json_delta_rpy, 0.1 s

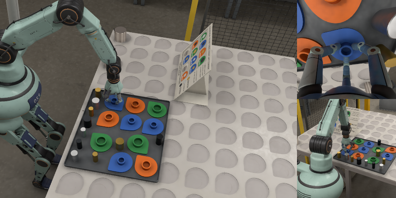R 449 99 27, 0 0 -100, -75 66 0, 31, tips 0 -25 146, 20 11 146, -20 11 146. Base. Camera 718 -1003 1292, -5 67 -74, 99 15 7

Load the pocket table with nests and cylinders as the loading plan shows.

{"arm": {"position": {"x": -0.3, "y": 0.9, "z": 4.6}, "grip": 0.11}}
